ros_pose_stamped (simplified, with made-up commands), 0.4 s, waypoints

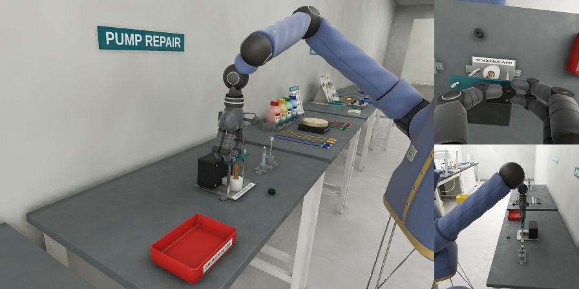R 734 74 947, 0 0 -100, 35 94 0, 12, tips 0 -18 157, 15 16 159, -15 17 160. Camera 622 958 1289, 17 -94 -31, -98 -19 4
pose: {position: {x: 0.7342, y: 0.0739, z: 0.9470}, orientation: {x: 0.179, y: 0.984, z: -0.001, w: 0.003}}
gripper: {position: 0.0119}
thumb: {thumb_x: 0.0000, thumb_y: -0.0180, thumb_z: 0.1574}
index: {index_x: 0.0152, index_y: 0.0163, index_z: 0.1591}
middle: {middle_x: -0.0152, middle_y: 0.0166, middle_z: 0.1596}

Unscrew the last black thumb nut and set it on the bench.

pose: {position: {x: 0.7362, y: 0.0743, z: 0.9470}, orientation: {x: -0.202, y: 0.979, z: 0.001, w: 0.001}}
gripper: {position: 0.0000}
thumb: {thumb_x: 0.0000, thumb_y: 0.0007, thumb_z: 0.1455}
index: {index_x: 0.0152, index_y: 0.0011, index_z: 0.1507}
middle: {middle_x: -0.0152, middle_y: 0.0000, middle_z: 0.1511}
